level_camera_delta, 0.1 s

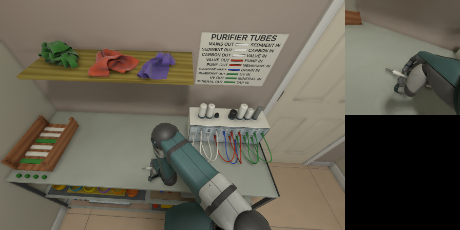R -140 977 408, -51 86 2, -8 -7 99, 10, tips 17 29 107, 17 66 108, 6 43 74. Base. Head 2 48. Camera 1794, 0 74 67, 100 0 0

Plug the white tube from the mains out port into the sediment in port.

R488514512496499496501t500499500i500500500m499500500
